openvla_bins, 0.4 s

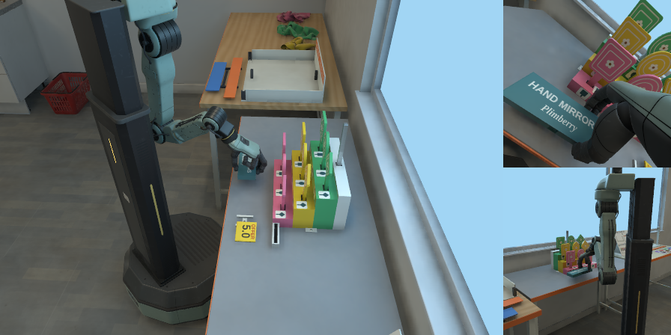R -18 3 1484, -5 78 62, 100 6 0, 64, tips 20 15 149, 31 99 150, 9 99 150, -13 51 67. Base. Camera 994, -1 -78 -63

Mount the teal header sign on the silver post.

146 96 90 143 143 93 110 128 128 128 128 128 128 128 128 128 128 128 128 128 128 128
